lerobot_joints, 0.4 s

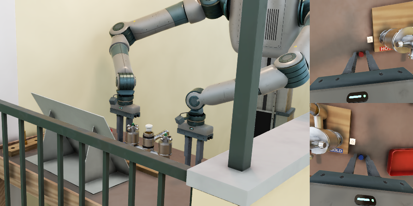R joints 42 63 -76 101 -118 66 -128, 475 -429 21, 0 0 -100, -18 -98 0, 35. L joints 67 2 -107 76 -110 69 -109, 544 -79 21, 0 0 -100, -17 -98 0, 35. Torso joints 896. Base. Camera 2035 573 701, -84 -47 -26, -49 87 4
{"right_j1.pos": 42.2, "right_j2.pos": 62.8, "right_j3.pos": -76.0, "right_j4.pos": 101.3, "right_j5.pos": -117.9, "right_j6.pos": 66.3, "right_j7.pos": -127.9, "right_grip.pos": 28, "left_j1.pos": 66.8, "left_j2.pos": 2.1, "left_j3.pos": -106.5, "left_j4.pos": 76.0, "left_j5.pos": -109.8, "left_j6.pos": 68.7, "left_j7.pos": -109.0, "left_grip.pos": 28, "t1.pos": 896.3, "forward.pos": 0.0, "left.pos": 0.0, "turn_left.pos": 0.0}

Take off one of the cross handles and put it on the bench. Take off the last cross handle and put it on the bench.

{"right_j1.pos": 50.7, "right_j2.pos": 66.8, "right_j3.pos": -74.5, "right_j4.pos": 110.8, "right_j5.pos": -111.8, "right_j6.pos": 76.0, "right_j7.pos": -125.0, "right_grip.pos": 58, "left_j1.pos": 74.8, "left_j2.pos": 3.0, "left_j3.pos": -102.5, "left_j4.pos": 84.1, "left_j5.pos": -104.2, "left_j6.pos": 75.7, "left_j7.pos": -105.9, "left_grip.pos": 58, "t1.pos": 895.4, "forward.pos": 0.0, "left.pos": -0.1, "turn_left.pos": 0.0}
